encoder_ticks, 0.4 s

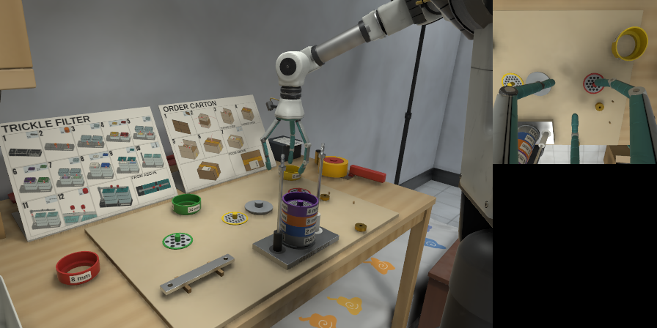R joints 42 98 -71 87 -81 62 -38, 324 -626 939, -1 1 -100, -90 -43 0, 93, tips 0 -53 200, 46 26 200, -46 27 199. Torso joints 484. Base. Camera 209 391 1301, 22 -92 -33, -97 -24 2
2522,3168,1238,3036,1129,2749,1612,93,0,-53,200,46,26,200,-46,27,199,484,0,0,2048

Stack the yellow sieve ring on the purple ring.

2506,3086,1228,2745,1222,2763,1371,94,0,-53,200,46,26,199,-46,27,199,484,0,0,2048
